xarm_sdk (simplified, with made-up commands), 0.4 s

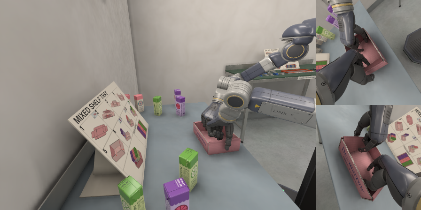R 531 -17 897, 1 1 -100, 77 64 2, 18, tips 15 23 124, 15 70 125, 7 43 74, -10 40 66, -21 39 60. L 534 100 917, -2 20 -98, -10 97 21, 19, tips 15 -24 124, 15 -71 126, 7 -43 74, -10 -40 66, -22 -39 60. Base. Camera 774 585 1293, 1 -93 -37, -100 2 -7
right.set_servo_cartesian([530.6, -17.1, 897.2, 179.1, 0.0, 129.9])
right.set_gripper_position(164)
right.move_thumb(15.2, 23.1, 123.6)
right.move_index(15.2, 69.9, 125.2)
right.move_middle(6.6, 43.3, 73.7)
right.move_ring(-9.7, 40.0, 66.1)
right.move_little(-21.3, 38.8, 59.7)
left.set_servo_cartesian([534.3, 100.0, 916.9, 168.2, 0.1, -174.1])
left.set_gripper_position(164)
left.move_thumb(14.9, -23.6, 124.3)
left.move_index(15.0, -70.7, 125.7)
left.move_middle(6.5, -43.4, 74.1)
left.move_ring(-10.0, -40.0, 66.0)
left.move_little(-21.6, -39.2, 59.6)
base.move(0.0, 0.0, 0.0)

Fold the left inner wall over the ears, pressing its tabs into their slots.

right.set_servo_cartesian([527.8, -19.4, 882.2, 180.3, 0.0, 129.9])
right.set_gripper_position(210)
right.move_thumb(16.1, 19.0, 125.6)
right.move_index(14.8, 72.1, 126.1)
right.move_middle(6.5, 43.3, 73.8)
right.move_ring(-9.7, 39.9, 66.1)
right.move_little(-21.0, 38.8, 59.8)
left.set_servo_cartesian([535.5, 99.8, 910.5, 159.8, 0.2, -174.0])
left.set_gripper_position(160)
left.move_thumb(14.7, -24.1, 124.9)
left.move_index(15.0, -69.3, 125.7)
left.move_middle(6.4, -43.3, 73.4)
left.move_little(-20.9, -39.5, 59.3)
